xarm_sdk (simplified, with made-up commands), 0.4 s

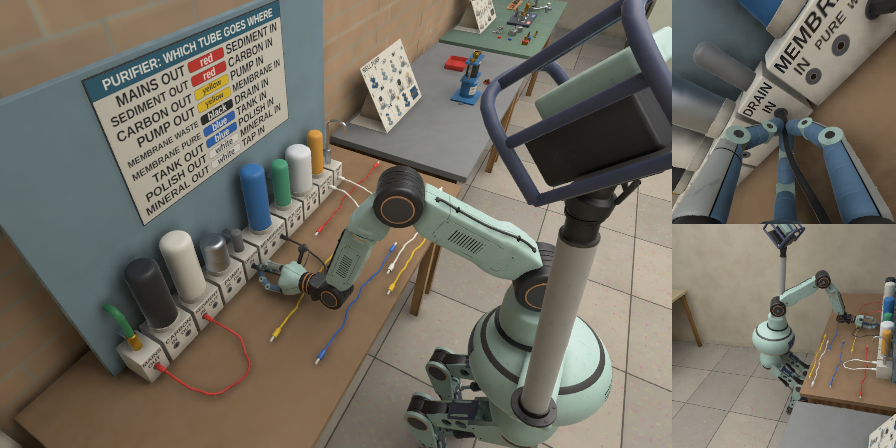R 638 178 842, 98 4 -22, -21 -14 -97, 3, tips 0 -9 147, 7 7 146, -6 7 146. Base. Camera 48 754 1766, 37 -63 -68, -86 -51 0
arm.set_servo_cartesian([638.2, 177.9, 841.6, -102.7, -7.5, -86.2])
arm.set_gripper_position(17)
arm.move_thumb(0.0, -9.2, 147.2)
arm.move_index(7.3, 7.1, 146.3)
arm.move_middle(-5.6, 6.7, 145.6)
base.move(0.0, 0.0, 0.0)

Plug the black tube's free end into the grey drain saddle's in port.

arm.set_servo_cartesian([633.4, 177.0, 839.8, -102.8, -7.5, -86.3])
arm.set_gripper_position(0)
arm.move_thumb(0.0, 7.9, 135.7)
arm.move_index(-1.2, -4.9, 139.4)
arm.move_middle(-2.1, -2.2, 141.6)
base.move(0.2, 0.0, 0.0)
